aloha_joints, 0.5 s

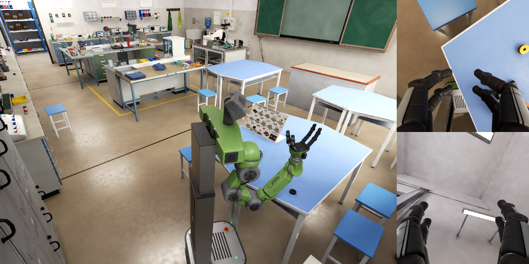R joints 5 -26 66 105 -4 46 -9, 325 -238 693, -9 -8 99, -99 -8 -9, 126, tips 18 -74 147, 18 74 147, -18 74 147, -18 -74 147. L joints 82 14 69 24 129 136 -140, 150 707 123, -1 0 -100, 99 -12 -1, 40, tips 18 28 146, 18 -28 146, -18 -28 146, -18 28 147. Torso joints 644. Base. Camera -355 -1022 1233, 18 84 -51, 98 -20 0
[1.433, 0.242, 1.205, 0.414, 2.244, 2.376, -2.450, 0.32, 0.018, 0.028, 0.146, 0.018, -0.028, 0.146, -0.018, -0.028, 0.146, -0.018, 0.028, 0.147, 0.080, -0.448, 1.147, 1.838, -0.065, 0.802, -0.161, 1.00, 0.018, -0.074, 0.147, 0.018, 0.074, 0.147, -0.018, 0.074, 0.147, -0.018, -0.074, 0.147, 0.644, 0.000, 0.000, 0.000]

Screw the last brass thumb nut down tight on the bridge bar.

[1.236, 0.395, 0.964, 0.418, 2.347, 2.226, -2.360, 0.32, 0.018, 0.028, 0.146, 0.018, -0.028, 0.147, -0.018, -0.028, 0.146, -0.018, 0.027, 0.147, 0.080, -0.448, 1.147, 1.838, -0.064, 0.802, -0.161, 1.00, 0.018, -0.074, 0.147, 0.018, 0.074, 0.147, -0.018, 0.074, 0.147, -0.018, -0.074, 0.147, 0.644, 0.000, 0.000, 0.000]
